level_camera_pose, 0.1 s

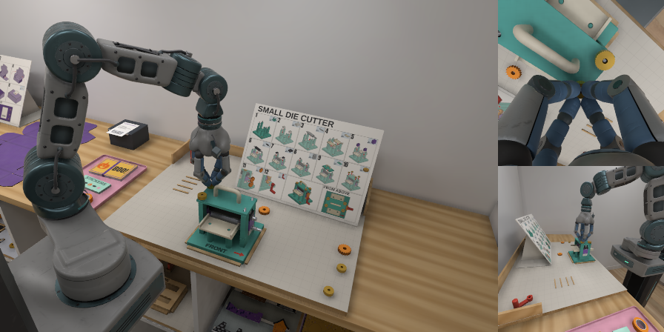R -81 527 787, 0 100 0, -86 0 52, 8, tips 0 -14 158, 14 0 157, 0 13 157, -14 0 158. Base. Camera 711, 2 52 85, 100 -5 0
R480632447500600500414500552008t500500500i500500500m500500500r500500500 B500500500

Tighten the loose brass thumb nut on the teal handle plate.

R480632447500600500400500500008i501500500
